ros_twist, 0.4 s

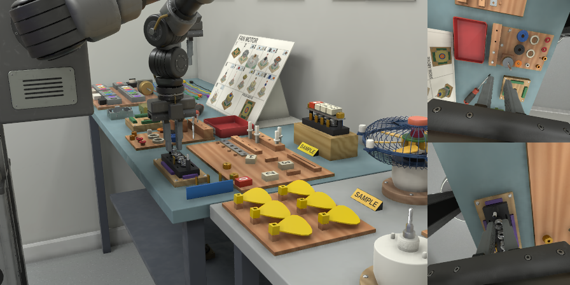R 331 30 909, 0 0 -100, 100 7 0, 16. L 450 351 1074, 0 0 -100, -100 0 0, 21. Base. Camera 69 -1175 1274, 28 92 -28, 95 -30 -3

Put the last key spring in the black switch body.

right_twist: {linear: {x: -0.001, y: 0.000, z: -0.012}, angular: {x: -0.01, y: 0.02, z: 0.00}}
right_gripper: {position: 0.000}
left_twist: {linear: {x: 0.000, y: 0.000, z: 0.000}, angular: {x: 0.00, y: 0.00, z: 0.00}}
left_gripper: {position: 0.021}
cmd_vel: {linear: {x: 0.000, y: 0.000}, angular: {z: 0.000}}
